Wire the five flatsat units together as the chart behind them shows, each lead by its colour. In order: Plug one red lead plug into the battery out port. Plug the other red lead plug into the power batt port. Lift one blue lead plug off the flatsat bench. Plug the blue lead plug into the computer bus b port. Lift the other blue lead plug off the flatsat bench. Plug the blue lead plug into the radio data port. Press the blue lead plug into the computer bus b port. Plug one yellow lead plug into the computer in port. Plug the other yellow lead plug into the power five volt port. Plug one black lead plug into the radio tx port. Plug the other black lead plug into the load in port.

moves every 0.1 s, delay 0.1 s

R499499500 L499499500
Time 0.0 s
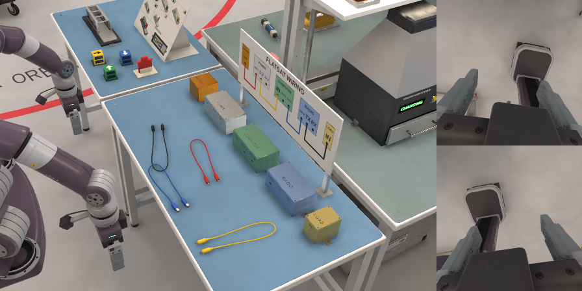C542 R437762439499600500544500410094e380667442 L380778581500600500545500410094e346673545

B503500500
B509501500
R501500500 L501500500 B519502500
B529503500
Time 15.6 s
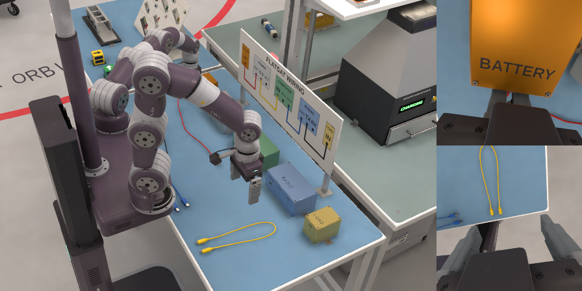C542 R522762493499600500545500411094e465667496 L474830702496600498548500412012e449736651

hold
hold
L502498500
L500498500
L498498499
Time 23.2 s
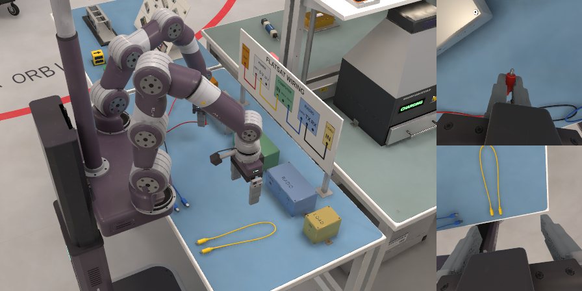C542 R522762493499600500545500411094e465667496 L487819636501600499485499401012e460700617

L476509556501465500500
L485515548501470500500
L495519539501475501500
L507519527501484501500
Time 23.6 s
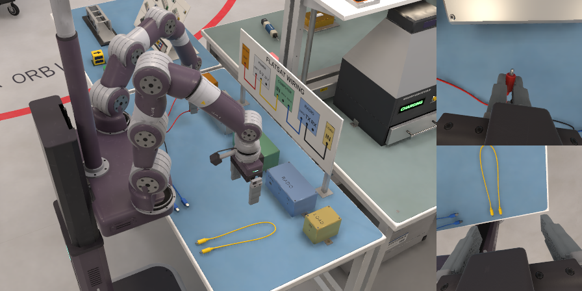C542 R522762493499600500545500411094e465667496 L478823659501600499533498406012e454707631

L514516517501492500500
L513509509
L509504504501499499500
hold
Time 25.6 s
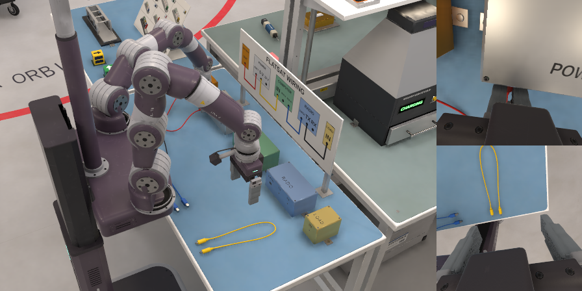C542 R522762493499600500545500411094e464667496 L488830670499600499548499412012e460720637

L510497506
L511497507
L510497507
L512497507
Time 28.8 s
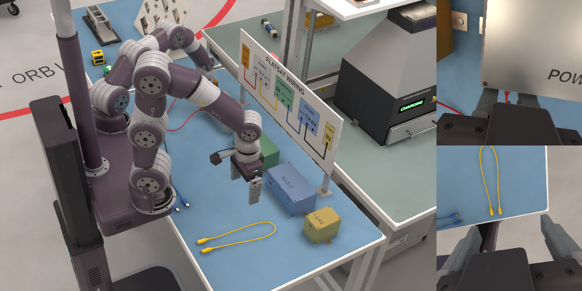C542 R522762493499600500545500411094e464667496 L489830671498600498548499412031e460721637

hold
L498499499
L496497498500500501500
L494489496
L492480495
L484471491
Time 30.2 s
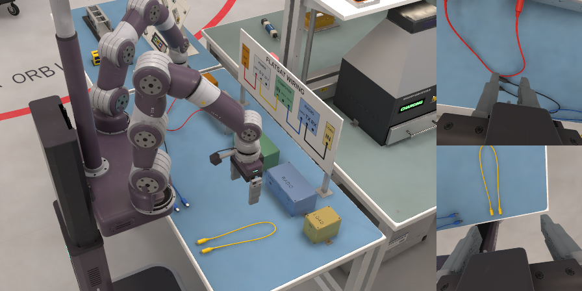C542 R522762493499600500545500411094e465667496 L464801657498600498548499412031e441690623

hold
hold
L499499499
B499499500
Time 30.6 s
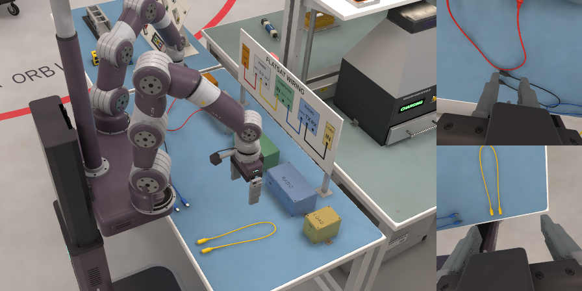C542 R522762493499600500545500411094e465667496 L462800656497600497548499412031e440688621

B494493500
B484483500
B473472499
B466465499
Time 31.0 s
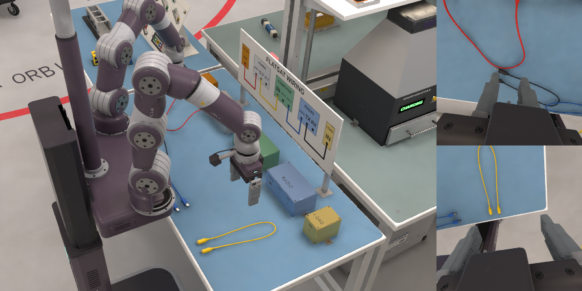C542 R521762491499600499545500411094e463667491 L461800653497600496548498412031e438688617

B466464499
B470469500
B479478500
hold
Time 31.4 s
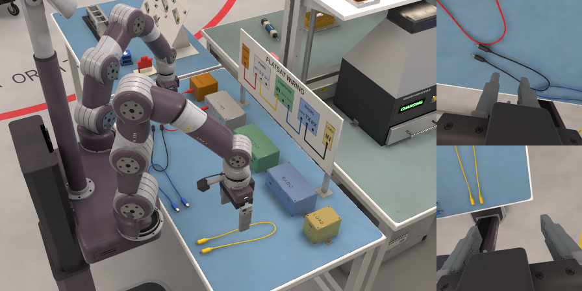C542 R514762468499600500545501411094e457667472 L455798631498600498548499412031e433688598

hold
hold
hold
hold
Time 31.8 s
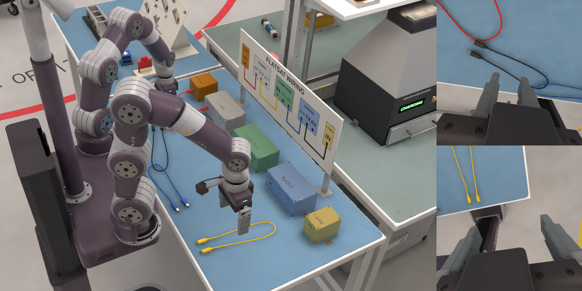C542 R514762468499600499545500411094e456667469 L454800630497600497548499412031e432688595

hold
hold
hold
hold
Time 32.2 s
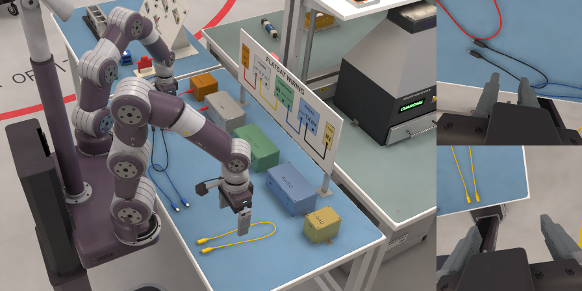C542 R513762466499600500545500411094e456667469 L454799629497600497548499412031e432688595

R499504507500503500500
R498511515500508500494
R498520528500514500500
R497527540501519500494
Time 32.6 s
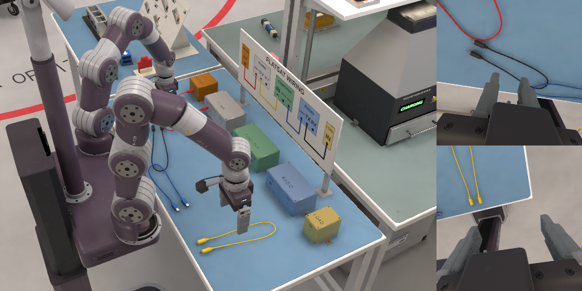C542 R513765470499600499540500408090e458667470 L454800630497600497548499412031e432688595

R494531546501522500500
R488532547501524499495
R480533545501524499500
R474532543502524499495
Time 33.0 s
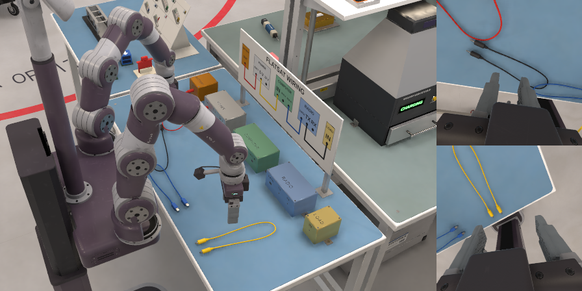C542 R511778488499600498510498400079e466669475 L454800630497600497548499412031e432688595

R470532542502524500500e510512525 Le500499500
R469532542502524500495
R469533542502524500500
R469533542502524500495
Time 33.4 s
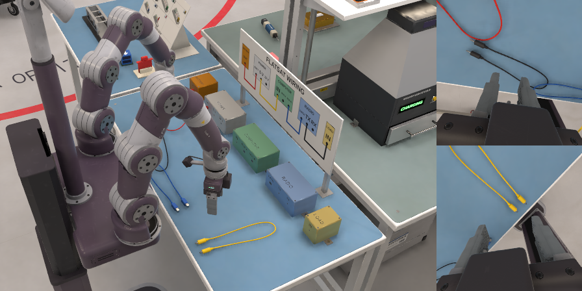C542 R500792507500600498474498403069e472674487 L454800630497600497548499412031e432688595

R470533542502524500500
R472532543503524500495
R474533544503524501500
R477534542502524501500
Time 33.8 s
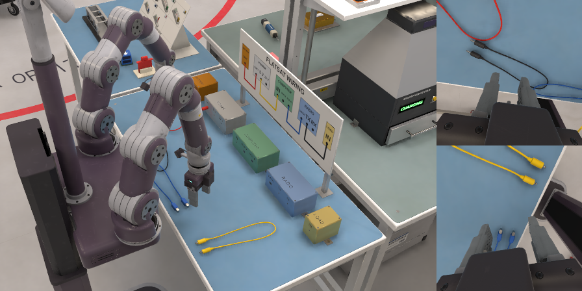C542 R488806525501600498442499419059e474683506 L454800630497600497548499412031e432688595

R482534536501521500500
R486532528502517500500
R491525516502511501500
R496517505502506501497
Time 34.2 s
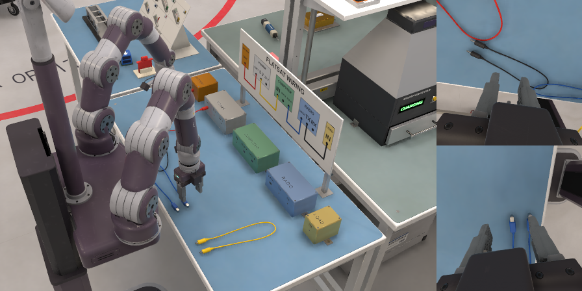C542 R480821541500600498420499440059e472696523 L454800630497600497548499412031e432688595

R499508500501503500500
hold
hold
hold
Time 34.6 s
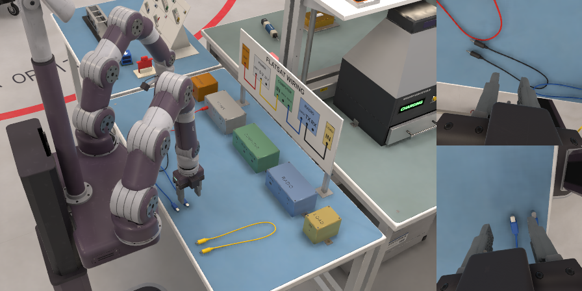C542 R479826542500600499417499445056e472700527 L454800630497600497548499412031e432688595

R499500499
hold
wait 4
R500498498
hold
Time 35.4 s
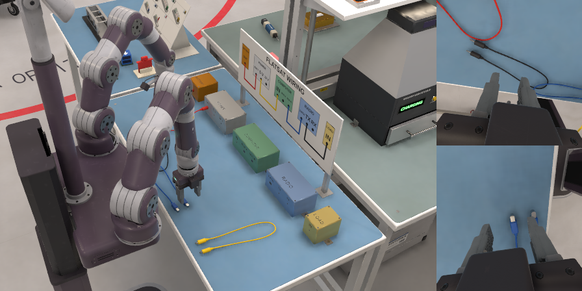C542 R479826542500600499417500445056e472700527 L454800630497600497548499412031e432688595

R499499498
hold
hold
R499507496501500500476
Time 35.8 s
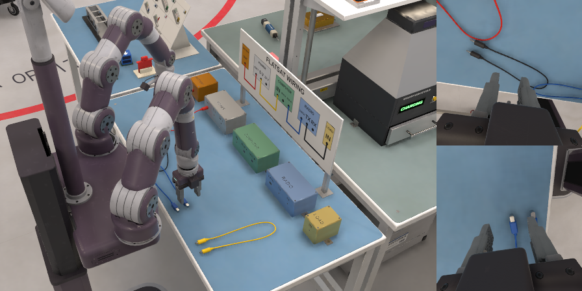C542 R479825542500600499417500445056e472700526 L454800630497600497548499412031e432688595

R499516494
R499521494
R499521496
R499519497
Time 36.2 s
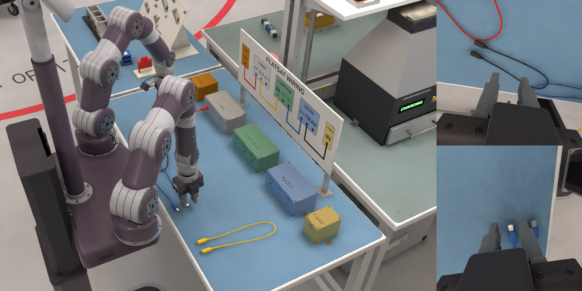C542 R478833540500600500417500445032e474705529 L454800630497600497548499412031e432688595

R499514498
R499508498
hold
R500500499
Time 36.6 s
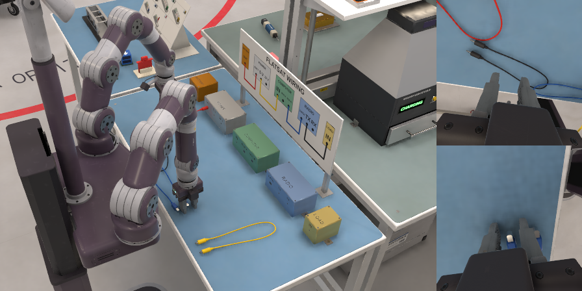C542 R478838540500600500417500445032e475711532 L454800630497600497548499412031e432688595

hold
R500499499500500500469
hold
Re496501492 Le500500500
hold
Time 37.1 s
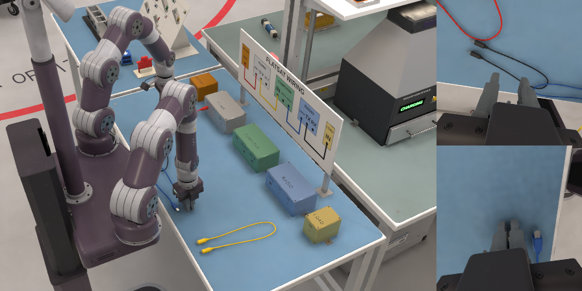C542 R478838540500600500417500445007e475711532 L454800630497600497548499412031e432688595

hold
hold
R499494499
R500487498500499500500
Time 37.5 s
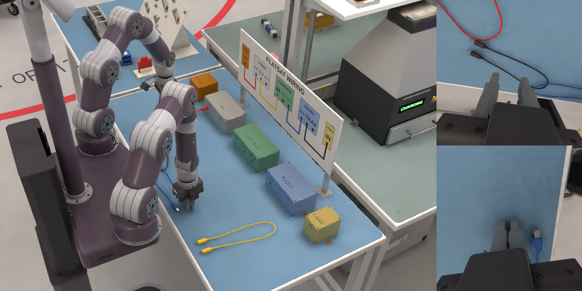C542 R478838540500600500417500445007e475711531 L454800630497600497548499412031e432688595

R502475498500493500500
R506466498500486500500 L500499497
R520463498500478500500 L505498490497500498500
R535465496499471500500 L513498480494500496503
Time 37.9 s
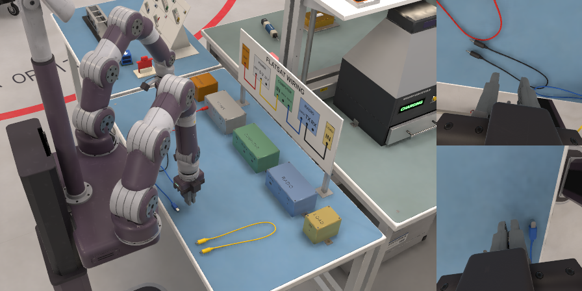C542 R480826540500600500426500433007e474703526 L454800629498600496548498412031e432688595

R550473495499466499500 L524498465489500493500
R561480495500464499500 L533497452484501490500
R564485495500464499500 L539496444481501488500
R561486497502464498500 L541495441480500487503
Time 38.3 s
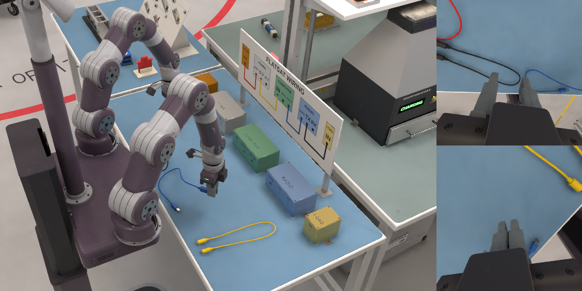C542 R502816539499600501466501406007e483695516 L466799614508597479546478414034e434688593

R544488508509467498500 L541494440479499487500
R524491519516471499500 L539494441479500487500
R504494529523476501500 L536495446481500488500
R490495536528481504500 L532495452483500489500
